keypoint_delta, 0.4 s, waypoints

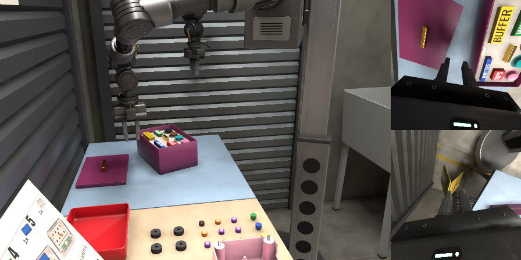R -10 296 1697, 0 100 0, 63 0 -78, 19. L -237 425 1145, 1 100 -1, 95 -1 30, 29. Base. Camera 553, -1 33 94, 100 2 0

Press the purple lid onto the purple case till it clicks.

R500499501501501499501501499 L409524486499500494496499507 B500500500
